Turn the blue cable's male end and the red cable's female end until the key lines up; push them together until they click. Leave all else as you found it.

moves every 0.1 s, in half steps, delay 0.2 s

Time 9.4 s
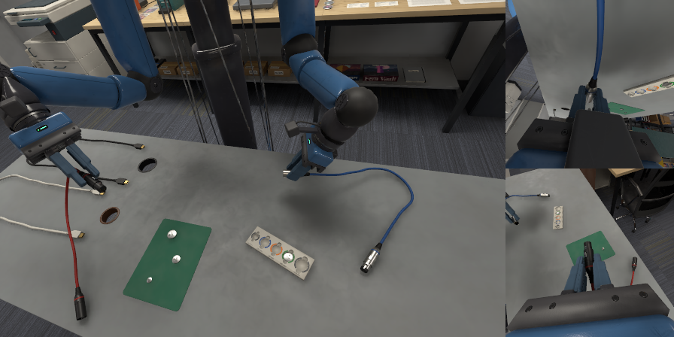C549 R412582327553571453442489419018e412581416 L502624350445583505491500400018e522580426

R600536507496496483500 L427488460500506514500
R591554502496488483500 L434488447502508516500
R579570496496482483500 L442492436502512516500
R568582493498476484500 L451496429502514516500
R556584491498472486500 L461498428502512514500
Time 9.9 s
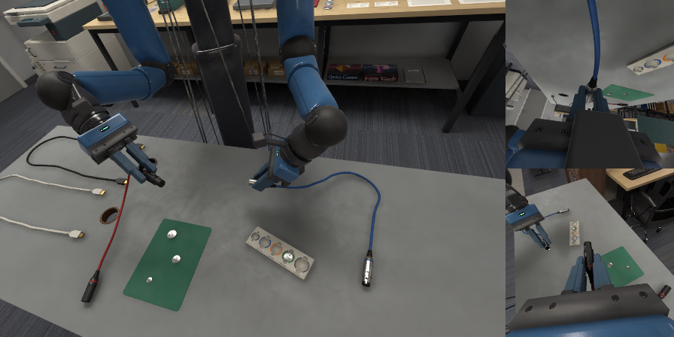C549 R436591329563562453445494417018e416581429 L484621341435576510485501401018e520578417

R546578490500472488500 L468500433502512512500
R538568491499478490500 L477500445503512510500
R529554494501482492500 L482498455501508510500
R521538497501486494500 L486498470499506506500
R514526498501490496500 L490498481499504504500
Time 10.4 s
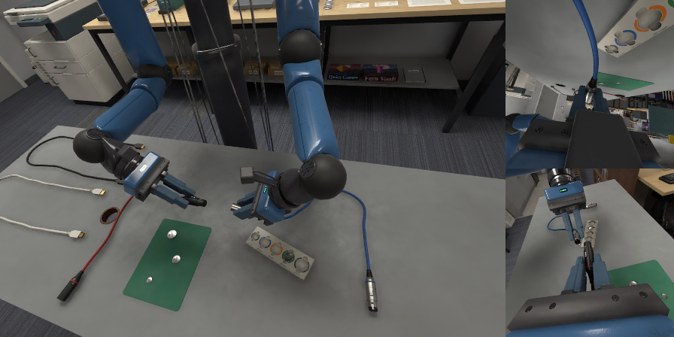C549 R450612326579553470465499406018e415581424 L475621323428566521473501404018e518566391

L495498489
R502502500
hold
R500500502 L502500502
hold
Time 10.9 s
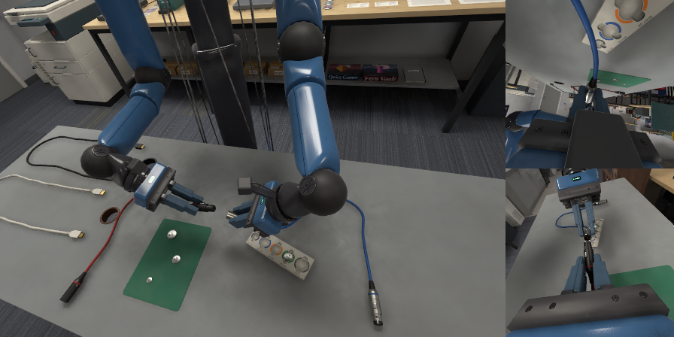C549 R452616326582551475470500404018e414582420 L473621319427564522471500404018e518559383

hold
hold
hold
hold
hold
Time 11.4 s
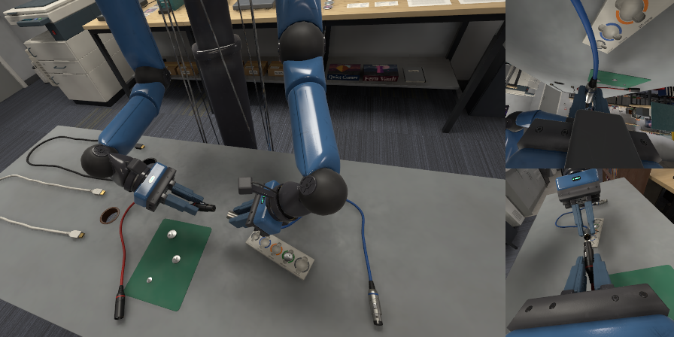C549 R452616326582551475470500404018e414581420 L473621320427564522471500404018e518559383

hold
hold
hold
hold
hold
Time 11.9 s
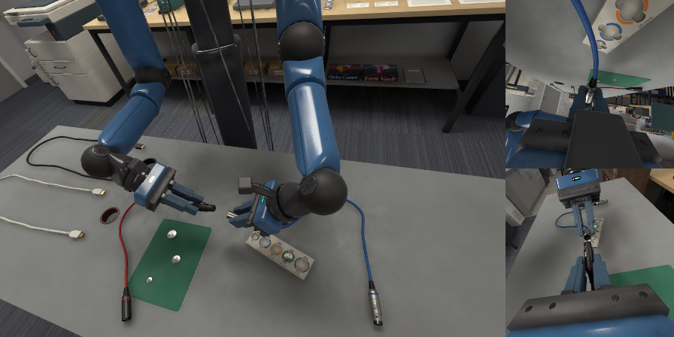C549 R452616326582551475470500404018e414581420 L473621320427564522471500404018e518559383

R500500498508498497500 L498498498488496500500
R500502498519496494500 L498498498472490498500
R501500496527494493500 L498498500460486499500
R501500496533494492500 L496496497449484501500
R501502496538494489500 L494494497441484502500
